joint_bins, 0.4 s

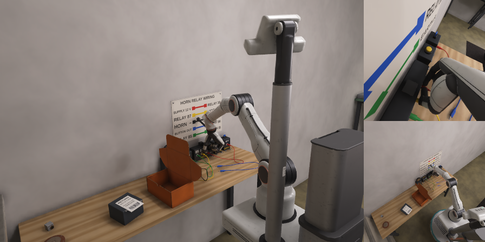R joints 14 46 73 -33 55 75, 779 -191 40, 19 35 -92, 6 -94 -34, 0, tips 23 52 154, 26 79 157, 9 64 89, -14 61 79, -32 60 72. Torso joints 480. Base. Camera -524 767 761, 83 -48 -28, -52 -85 -5

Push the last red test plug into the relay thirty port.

128 128 128 128 128 128 17 129 121 128 127 135 128 128 127 135 128 127 130 129 126 132 128 128 128 128
